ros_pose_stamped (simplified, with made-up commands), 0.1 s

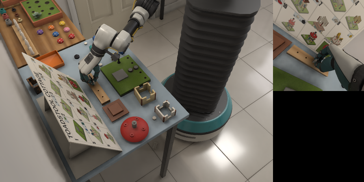R 510 -476 844, 0 0 -100, 78 -63 -1, 1, tips 15 38 124, 24 54 125, 6 54 125, -10 41 58, -21 40 53. Base. Camera 1106 -76 1684, -57 -19 -80, -29 96 -2
pose: {position: {x: 0.5097, y: -0.4756, z: 0.8436}, orientation: {x: -0.903, y: -0.429, z: 0.001, w: 0.003}}
gripper: {position: 0.0009}
thumb: {thumb_x: 0.0153, thumb_y: 0.0379, thumb_z: 0.1238}
index: {index_x: 0.0237, index_y: 0.0536, index_z: 0.1255}
middle: {middle_x: 0.0058, middle_y: 0.0541, middle_z: 0.1250}
ring: {ring_x: -0.0096, ring_y: 0.0406, ring_z: 0.0582}
little: {little_x: -0.0214, little_y: 0.0405, little_z: 0.0529}
base: {forward: 0.0000, left: 0.0000, turn_left: 0.000}

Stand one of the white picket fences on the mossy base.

pose: {position: {x: 0.5063, y: -0.4737, z: 0.8746}, orientation: {x: -0.903, y: -0.429, z: 0.003, w: 0.005}}
gripper: {position: 0.0000}
thumb: {thumb_x: 0.0173, thumb_y: 0.0542, thumb_z: 0.1174}
index: {index_x: 0.0214, index_y: 0.0439, index_z: 0.1217}
middle: {middle_x: 0.0054, middle_y: 0.0463, middle_z: 0.1212}
ring: {ring_x: -0.0097, ring_y: 0.0413, ring_z: 0.0567}
little: {little_x: -0.0212, little_y: 0.0411, little_z: 0.0520}
base: {forward: -0.0001, left: 0.0000, turn_left: 0.000}
